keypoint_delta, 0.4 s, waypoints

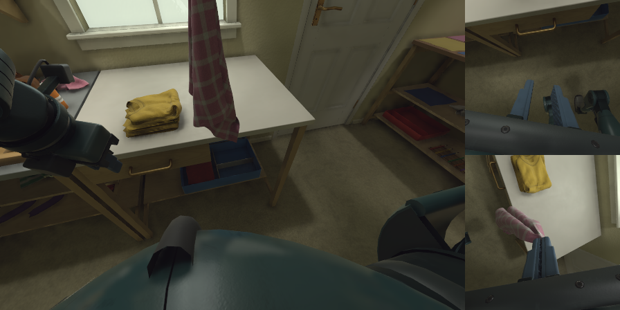R -39 -71 402, -20 88 42, -20 -46 87, 1. L -236 258 207, -8 94 33, 99 12 -10, 28. Base. Head -14 48. Camera 1228, 0 75 66, 100 0 0

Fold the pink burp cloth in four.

R500501502499498503501502496 L500500501500501501500501501 B548477500
